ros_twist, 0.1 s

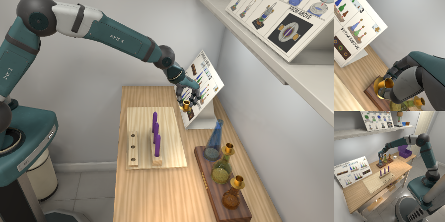R 613 322 271, 0 0 -100, 88 48 0, 18, tips 16 31 124, 21 63 125, 4 64 125. Base. Camera 634 -458 793, -10 80 -59, 98 17 7

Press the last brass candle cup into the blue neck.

twist: {linear: {x: 0.234, y: -0.035, z: 0.058}, angular: {x: -0.01, y: 0.04, z: -0.23}}
gripper: {position: 0.003}
thumb: {thumb_x: 0.000, thumb_y: 0.000, thumb_z: 0.000}
index: {index_x: 0.000, index_y: 0.000, index_z: 0.000}
middle: {middle_x: 0.000, middle_y: 0.000, middle_z: 0.000}
cmd_vel: {linear: {x: 0.000, y: 0.000}, angular: {z: 0.00}}
